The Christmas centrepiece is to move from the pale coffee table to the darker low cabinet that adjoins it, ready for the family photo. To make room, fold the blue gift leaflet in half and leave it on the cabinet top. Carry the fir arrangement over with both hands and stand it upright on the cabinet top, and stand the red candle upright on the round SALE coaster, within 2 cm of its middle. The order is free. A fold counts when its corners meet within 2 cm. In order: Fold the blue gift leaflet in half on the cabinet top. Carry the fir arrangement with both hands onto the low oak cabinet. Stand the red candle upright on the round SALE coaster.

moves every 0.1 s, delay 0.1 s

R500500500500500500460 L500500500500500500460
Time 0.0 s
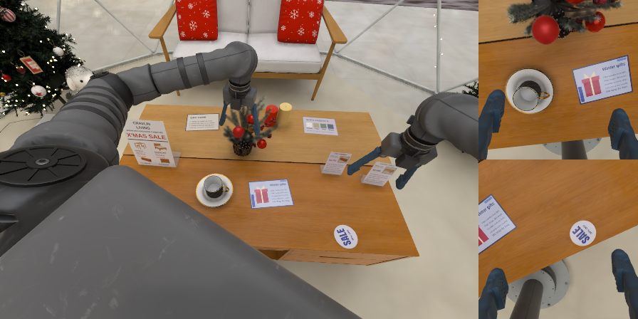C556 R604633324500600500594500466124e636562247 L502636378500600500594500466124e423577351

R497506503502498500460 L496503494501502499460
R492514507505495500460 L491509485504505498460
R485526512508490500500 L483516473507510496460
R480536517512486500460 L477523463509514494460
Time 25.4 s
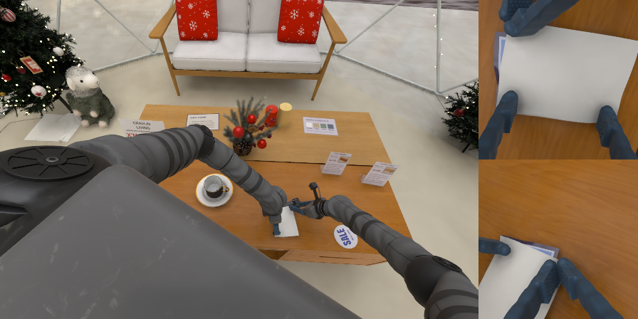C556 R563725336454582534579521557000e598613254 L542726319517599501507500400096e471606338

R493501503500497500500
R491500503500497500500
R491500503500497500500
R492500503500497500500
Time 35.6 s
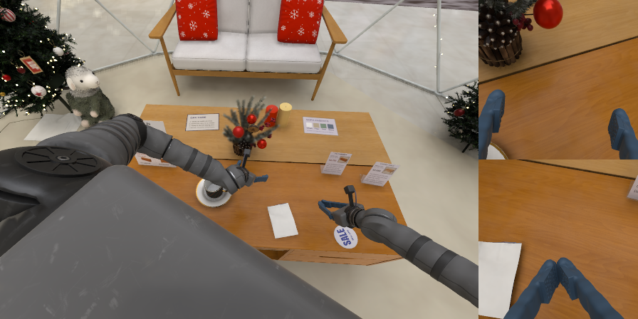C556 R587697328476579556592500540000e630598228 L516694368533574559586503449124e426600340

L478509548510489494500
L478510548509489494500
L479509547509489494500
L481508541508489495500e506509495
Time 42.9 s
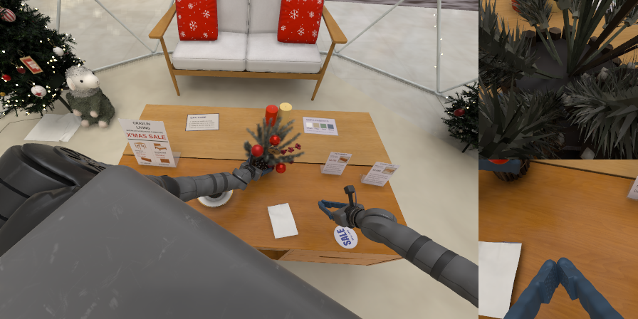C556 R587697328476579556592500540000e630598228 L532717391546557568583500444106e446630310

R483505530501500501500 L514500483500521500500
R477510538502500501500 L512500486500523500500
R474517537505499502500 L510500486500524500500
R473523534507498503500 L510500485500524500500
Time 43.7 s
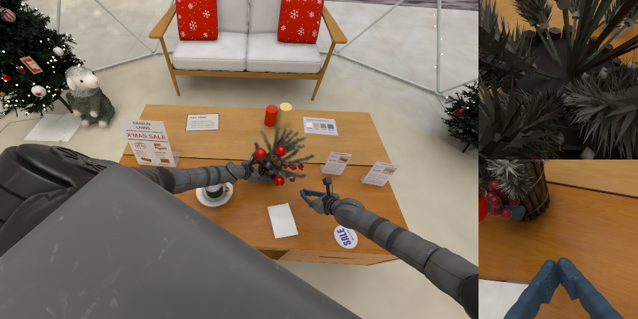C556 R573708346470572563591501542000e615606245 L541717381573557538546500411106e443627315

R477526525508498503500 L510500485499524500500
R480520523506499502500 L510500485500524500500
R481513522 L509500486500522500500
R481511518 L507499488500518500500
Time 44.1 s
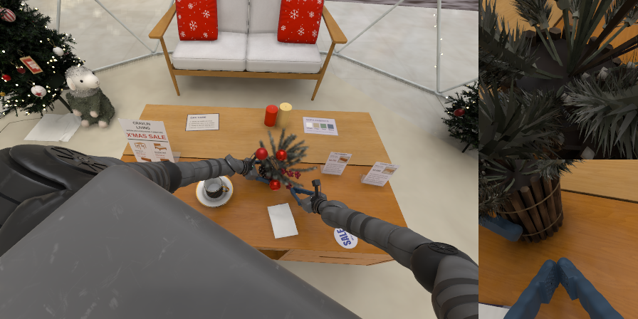C556 R565717354466565568590501544000e600608259 L544717376580557516520500402106e447625319

R483509516 L505499492500512500500
R485507514 L503499496500507500500
R487505513
R487502512
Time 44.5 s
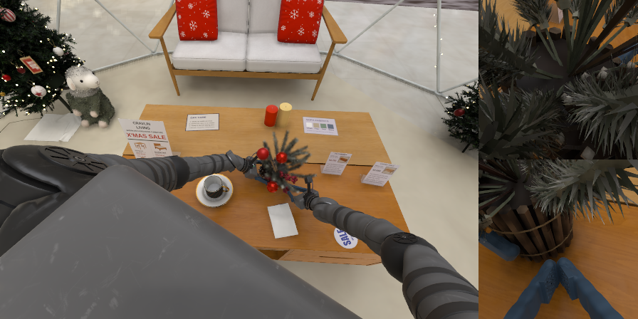C556 R559720359466564568590501544000e588610265 L545717374582557505506500400106e453623322

R489501510
R490500509e484505502
R492500508
R493500507
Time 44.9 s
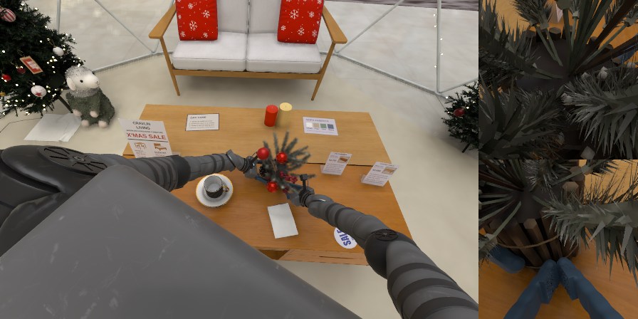C556 R556720362466565568590500544000e581612267 L545717374582557505506500400106e454623323

R493499506
hold
hold
hold
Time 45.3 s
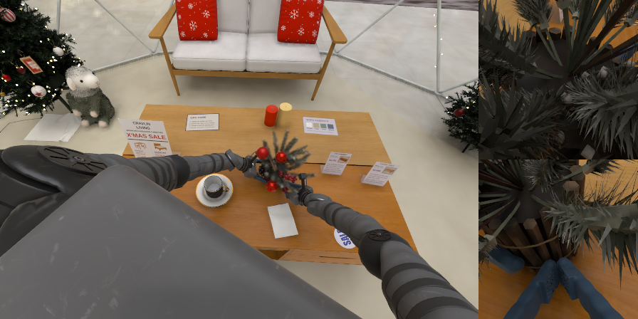C556 R555720363466565568590500544000e578613267 L544717375582557505506501400106e453623323

R495493502 L504494496
R495486502 L504486496e483499501
R496476502 L504476496
R495468502 L503469496
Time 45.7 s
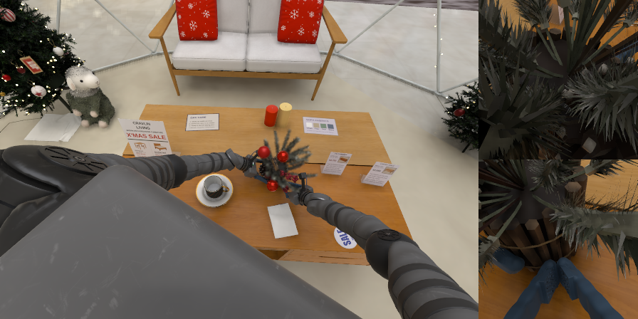C556 R555719363467565568590500544000e581612266 L545715374581558505506500400106e451622323

R494463502 L503465495
R492461499 L500464492
R487462490 L496466484
R483464481 L490469475
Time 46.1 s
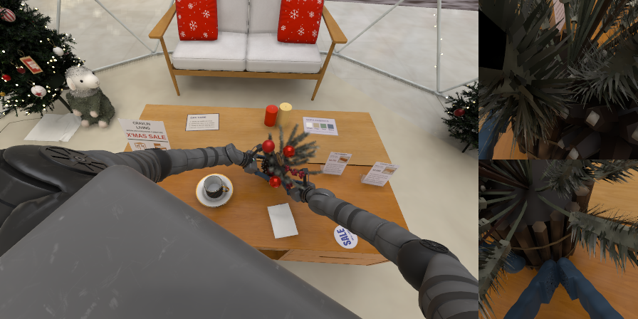C556 R554709362467566568590500544000e595610261 L544704373581558505506501400106e440619326

R479471472e517526446 L485476464
R476478466e508527446 L481483457
R474485460 L477490451
R471489457 L475494447
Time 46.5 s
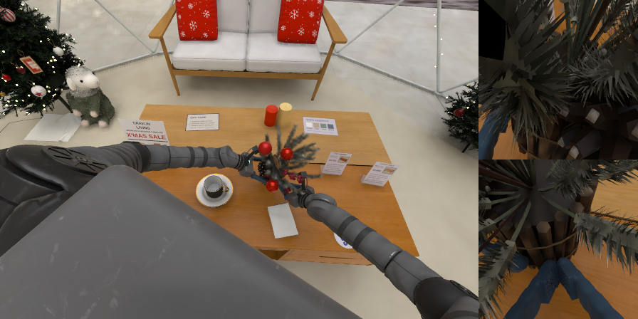C556 R548702352466566567590501544000e602617244 L538697364581558506506501400106e426613328

R470492454 L474497445
R470495453 L473499444
R469496453 L473500444
R469497453 L472501444
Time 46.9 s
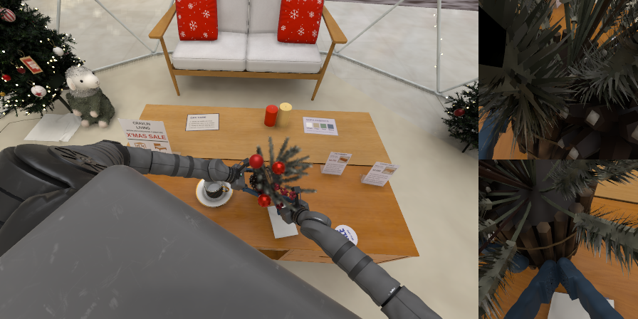C556 R539701336466566568590501544000e600626227 L529696348582558506507501400106e413609325

R469497453 L472501444
R469498453 L473502444
R471504457 L475507448
R474512462 L479515452
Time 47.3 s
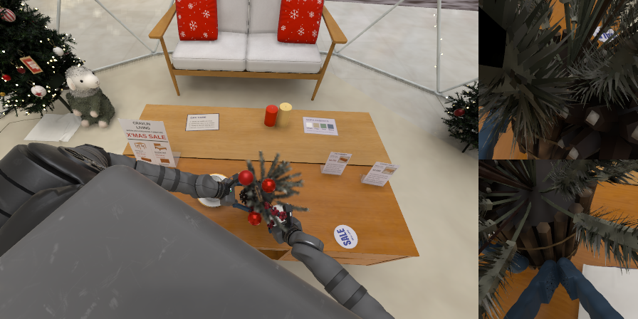C556 R529701319467566568590500544000e595631210 L520697331582557506506501400106e403607320

R479521471 L484524461e485526442
R484527478 L488530469e493532435
R487529486 L490533477499500500500e501532437
R489529490 L492533481
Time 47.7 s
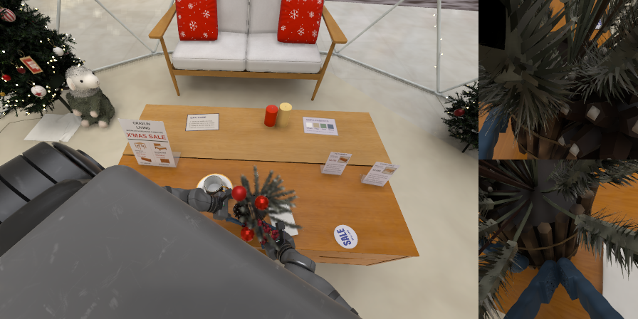C556 R523709308466565568590501544000e588634200 L514705321582557504505501400106e398613304

R492524495 L494528486
R495518499 L497521489
R497513502 L499517493
R498510503 L500514494
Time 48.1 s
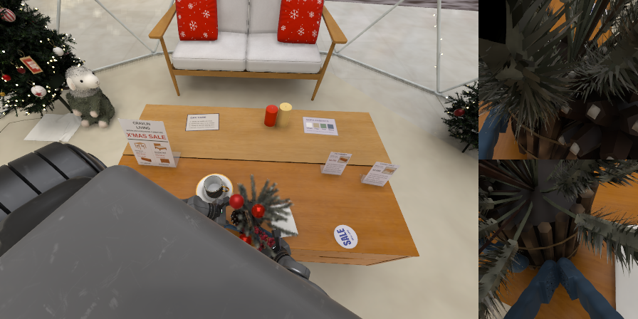C556 R521717306466565568590501544000e583636198 L512713318582557505506501400106e400621289

R498508504 L501512495
R499506505 L501510495
R499505504
L503505495
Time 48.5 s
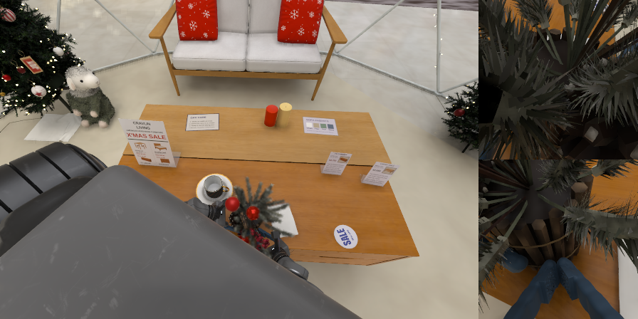C556 R521720306466565568590501544000e581637199 L512717318582557505506501400106e402623286

hold
hold
hold
R503499501 L503503495499500500518
R506499498
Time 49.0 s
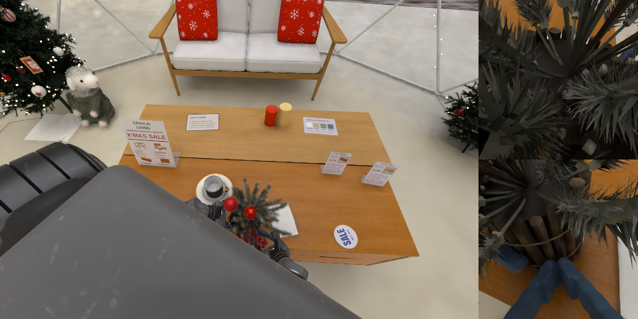C556 R521721305466565568590501544000e581637199 L512717318582557505506501400106e403624286

R510498494
R513498492 L501502497500501501500
R517497487
R518496486
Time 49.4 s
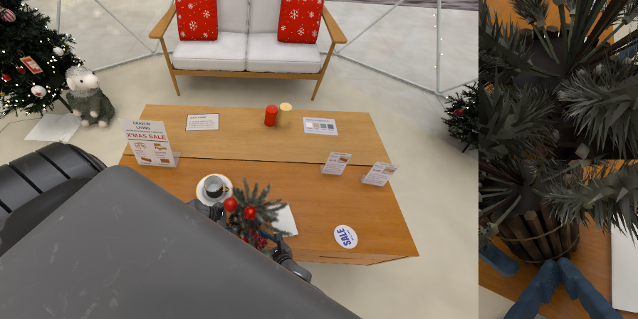C556 R524721303466565568590501544000e583636197 L512718316582557505506500400124e404624285

R514497488 L500500500
hold
hold
hold
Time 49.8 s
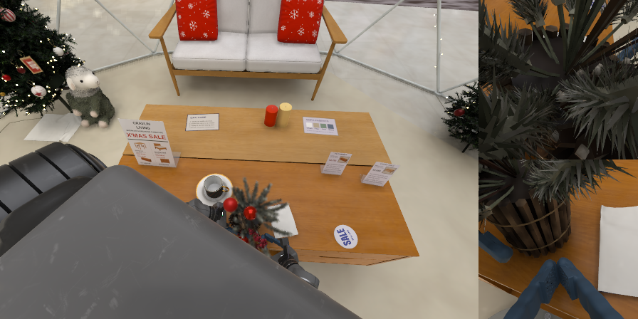C556 R528720300466565568590500544000e587634194 L512718316582557504505500400124e404624286

hold
R507496494500500500540 L492499500
R514492488500500500540 L483497499
R523487480500500500540 L472495498
R529484475500500500540 L466494498
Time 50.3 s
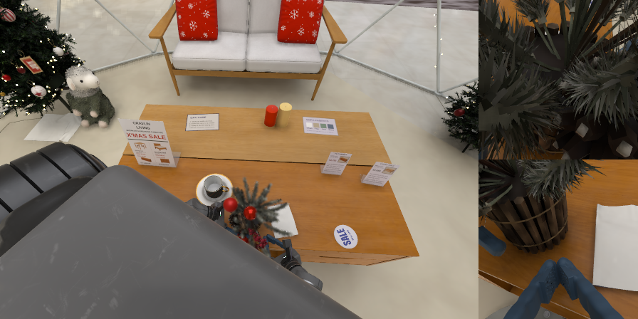C556 R531718298466565568590500544000e588633192 L509717316582557504505500400124e402623285

R534482475500500500540 L462492499
R539480478498502500540 L460490499500499500500
R545478486494507499540 L457486500500498502500
R551477492490512499540e532477490 L454480501499496504500
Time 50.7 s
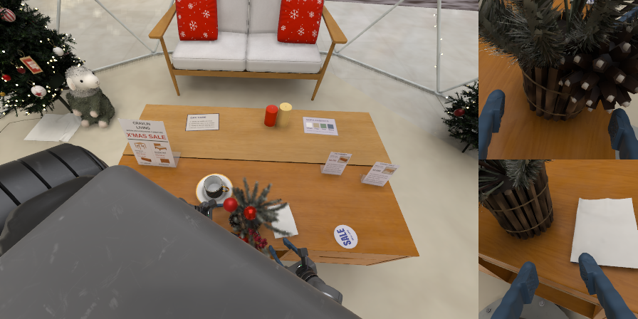C556 R542712290467566568590501543056e598627184 L497714316581558505506500400124e395618281

R555476499487515499540e531478496 L451472505499494508500
R558476503486517499520e530479502 L449465506498492511500
R558475505485517499500e527481505 L449459508498490513500
R558475505484517499500e526482508 L450456508497490513500
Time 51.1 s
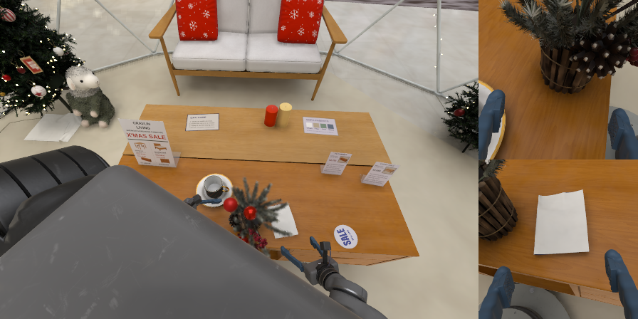C556 R560704289479575562596505527110e608620182 L480705317575566509513500401124e382604285

R559475505484517499500e524482511 L451455510497489513500
R558475505484518499500e523483513 L453456513497488513500
R559475505485518499500 L461462516497485511500
R558475505485518499500 L471469518497482507500
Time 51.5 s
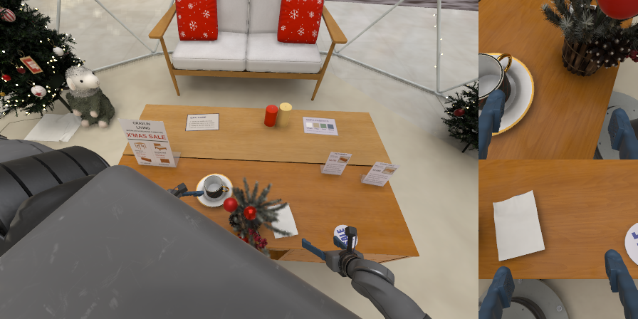C556 R580696291491586551600507506110e617614185 L465691320563576516525499403124e374577306

R559475505484517499500 L481476519497479504500
R557474505484517499500 L488479521497478502500
R558474505484517499500 L491480522497477502500
R557475504485517499500 L493481523497476502500
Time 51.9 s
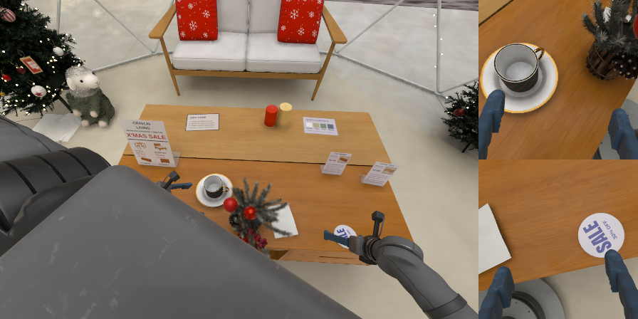C556 R599688293501593536599505485110e623609191 L458682327554580526547497412124e375563314

R551477504486515499500 L493481523497476502500
R541481503488513499500 L494481524496476502500
R526487503 L493481524496477502500
L493482524497477501500
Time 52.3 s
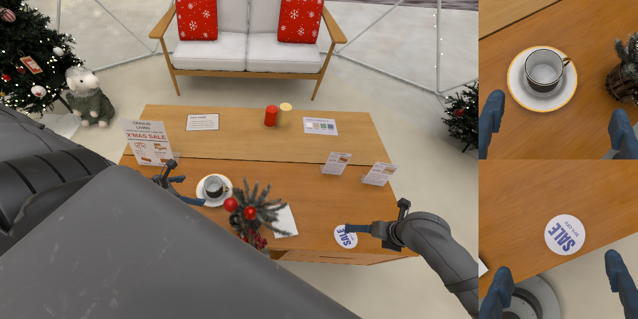C556 R615681294506597521595501469110e628604199 L456676334543583536569495428124e376557318

R505498500 L493481523497477501500
L494481523497476502500
L494481523497476502500
L494482523497476502500
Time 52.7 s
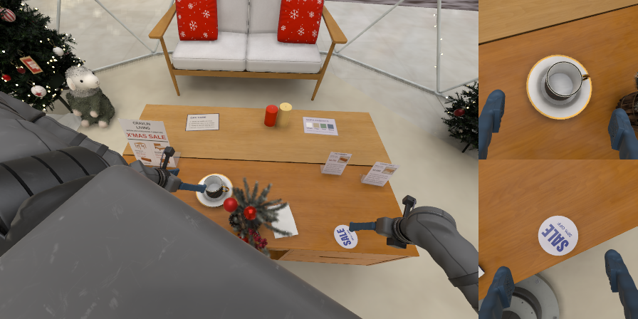C556 R617680294507598519594500467110e629604201 L454670342531585543586494449124e378553321

L493482523497476502500
L493481523497477502500
L493481523497477502500
L493481523497477501500
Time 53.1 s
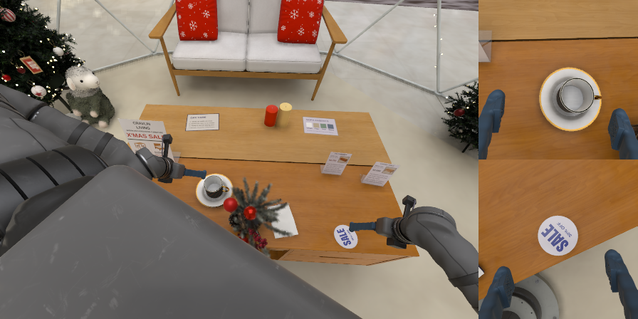C556 R617680294507598519594500467110e629604201 L452664350517587546596495474124e378551322

L493481522496476501500
L493481522496476502500
L494481522496476502500
L494481521497476502500
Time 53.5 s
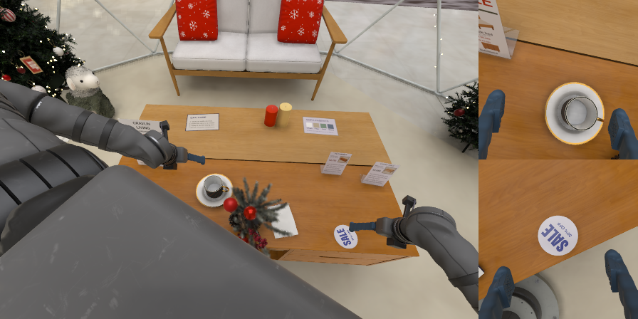C556 R617680294507598519594500467110e629604200 L449657357504589546600496501124e378551322

L493482521497476502500
L493483522497477502500
L492485523496477502500
L491487523497477502500
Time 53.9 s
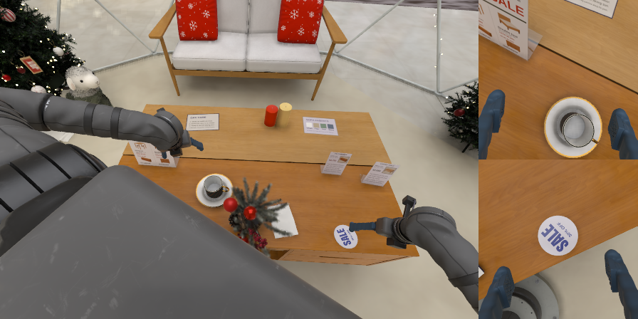C556 R617680294507598519594500467110e629604201 L447651365490590541596498527124e378560321

L490489525497476503500
L488491527498477505500
L487493529498477506500
L486495531499478507500
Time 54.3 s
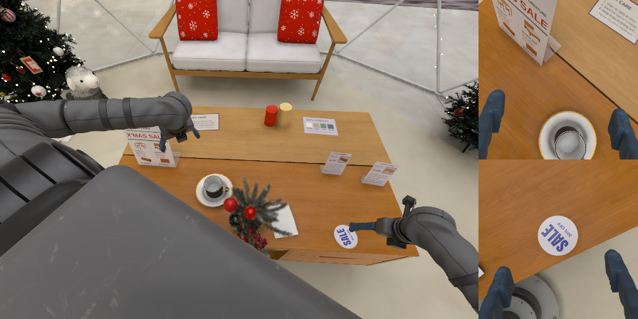C556 R617680294507598519594500467110e629604201 L443648373477591534585503552124e381573321

L486496532499477508500
L485497532499477508500
L485498532499477508500
L486498530499479507500
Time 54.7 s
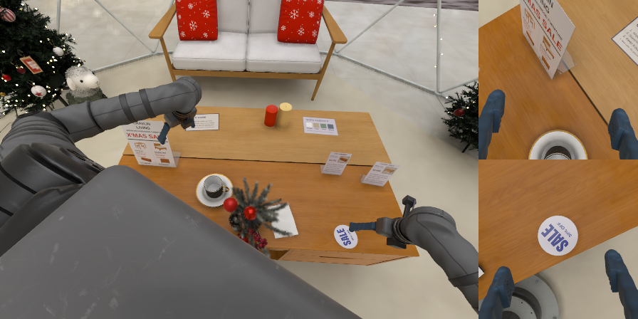C556 R617680294507598519594500467110e629604201 L439647383462589524569510572124e390584325

L490498521499485505500
hold
L498499504
hold
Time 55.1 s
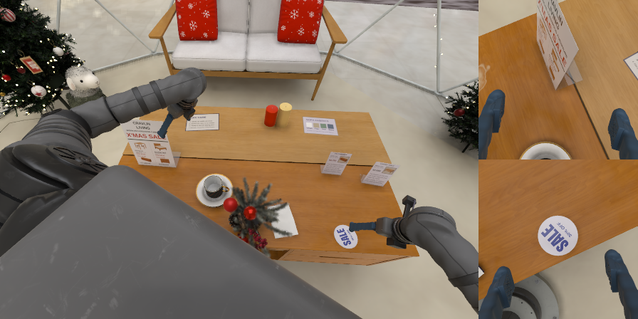C556 R617680294507598519594500467110e629604201 L435646390454587515555515582124e398587331

hold
hold
R500500500 L495500510500493502500
L490499520499486504500e519498517
L487499528499480506500e527493525
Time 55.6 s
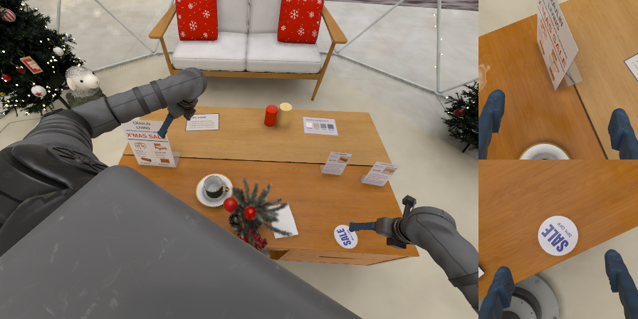C556 R617680294507598520594500467110e629604201 L435646391453587515554515583124e398588331

L486498530498478507500e529481531
L487498531499477507500e531470535
L485497531499478507500e532466535
L486496528500480506500e531472528
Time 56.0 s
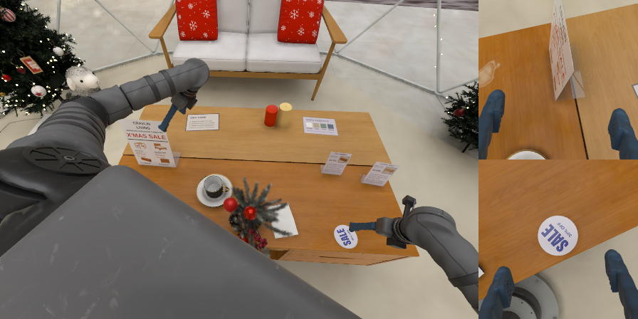C556 R617680294507598519594500467110e629604201 L431646400445584501532520593124e408583341

L488496523500484505500e528482521
L492497515500489503500e519490513
hold
hold
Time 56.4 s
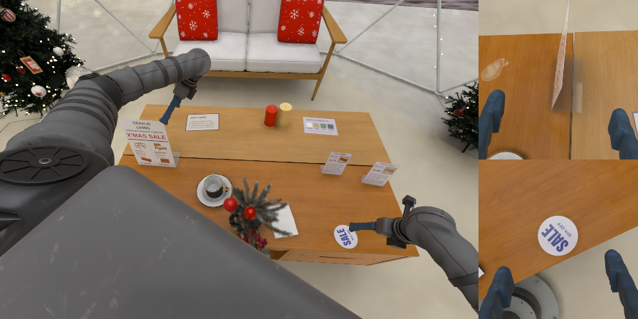C556 R617680294507598519594500467110e629604201 L427645408441580488511522597124e418576349

L500499501501500500500
hold
R500500500
L497504500500500500460
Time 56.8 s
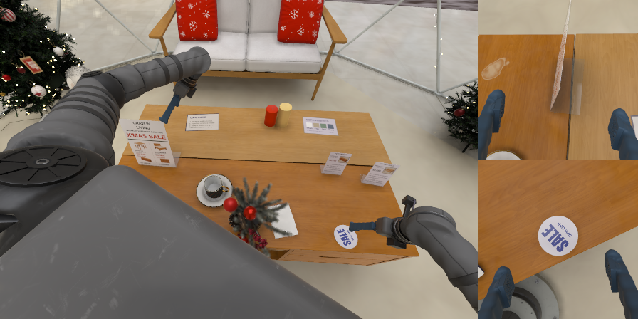C556 R617680294507598519594500467110e629604201 L427645408441580488509522597124e418575349

L491510501500499500460
L484518501500498500460
L478525501500498500500
L476529499
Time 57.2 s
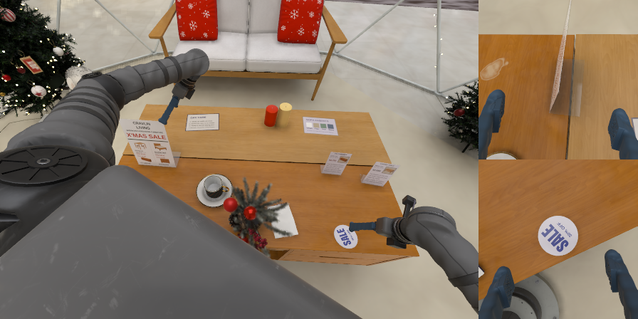C556 R617680294507598519594500467110e629604201 L424648409441580487508522597124e418576349

L476528498500499500460
L477527497500500500466
L479527497
L482525496
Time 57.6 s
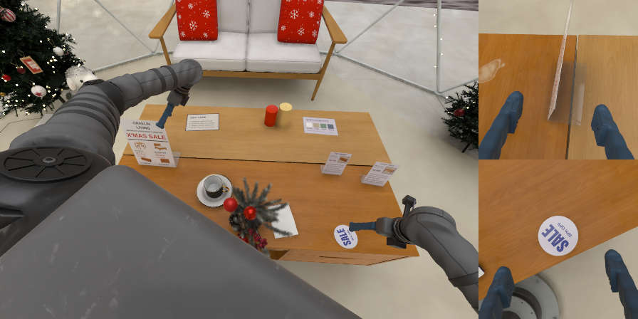C556 R617680294507598520594500467110e629604201 L417657408441580486507522597084e417580347

L484522496
L489516497
hold
L497504500
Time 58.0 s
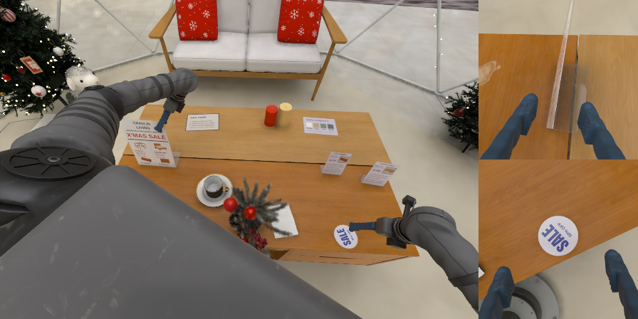C556 R617680294507598520594500467110e629604201 L411664407441580486507522597050e416582346

hold
hold
hold
L500500500500500500460
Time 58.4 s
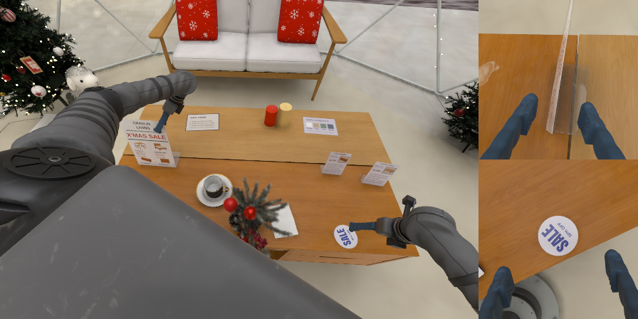C556 R617680294507598519594500467110e629604201 L410665407441580486507522597050e416583345

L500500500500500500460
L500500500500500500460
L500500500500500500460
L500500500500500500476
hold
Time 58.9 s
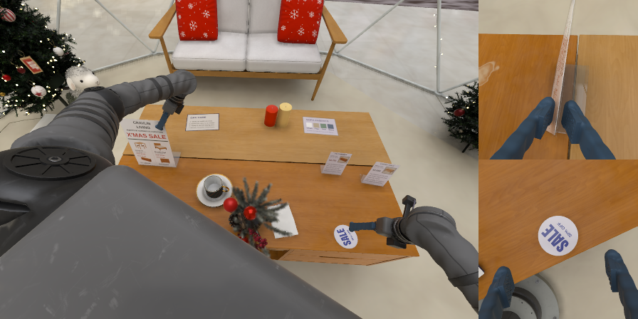C556 R617680294507598519594500467110e629604201 L410665407441580486507522597004e416583345

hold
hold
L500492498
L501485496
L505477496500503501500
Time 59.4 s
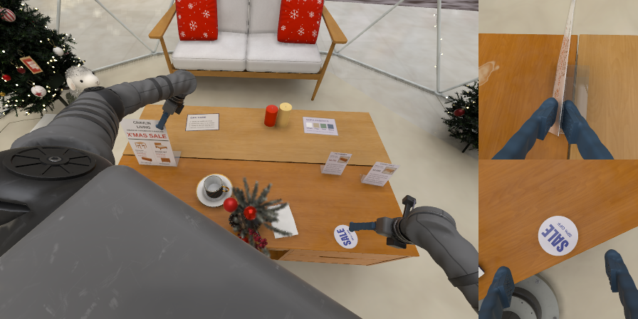C556 R617680294507598519594500467110e629604201 L411665407442580486507522597003e416583345

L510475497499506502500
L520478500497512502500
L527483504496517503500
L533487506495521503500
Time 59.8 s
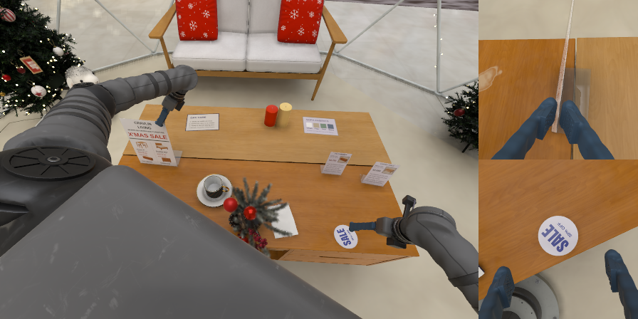C556 R617680294507598519594500467110e629604201 L413658406440579489513523597005e412579345

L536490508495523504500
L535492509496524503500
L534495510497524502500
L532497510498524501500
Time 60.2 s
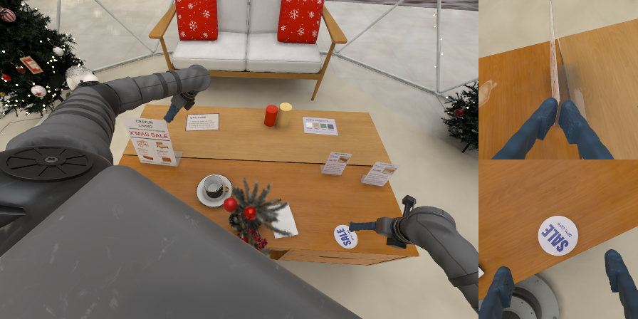C556 R617680294507598519594500467110e629604201 L424654408436577501535528589000e415580346

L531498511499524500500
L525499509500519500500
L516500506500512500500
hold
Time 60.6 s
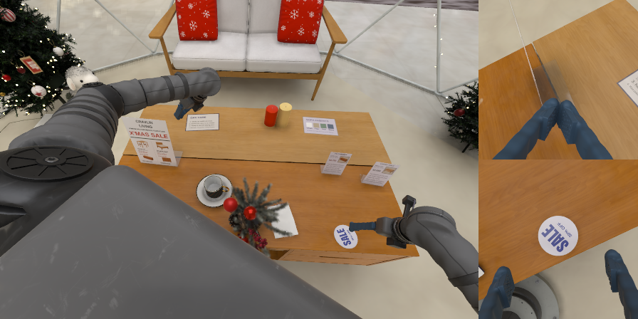C556 R617680294507598519594500467110e629604201 L434653412437576516557530577000e416581346

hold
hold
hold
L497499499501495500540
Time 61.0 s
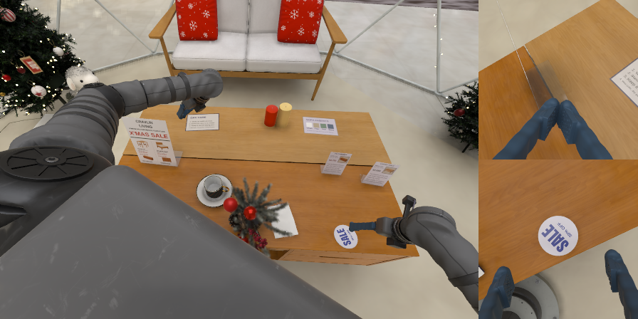C556 R617680294507598519594500467110e629604201 L436653412438576519560530574000e416581346

L494497498501490499540
L492496497502485498540
L489495496502481498540
L488495495503478497540
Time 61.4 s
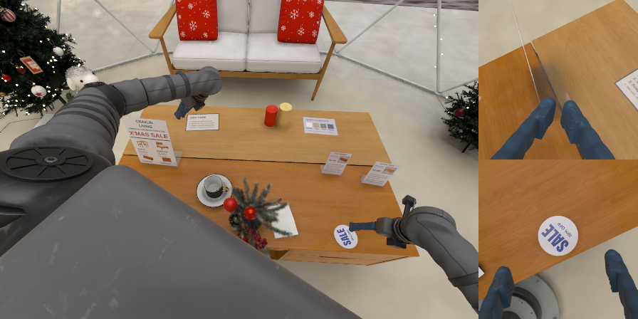C556 R617680294507598519594500467110e629604201 L434652412437577513552528580020e417581347

L488494495503476497516
L488494495503476497500
L488496495503476498500
L486500495502479498500
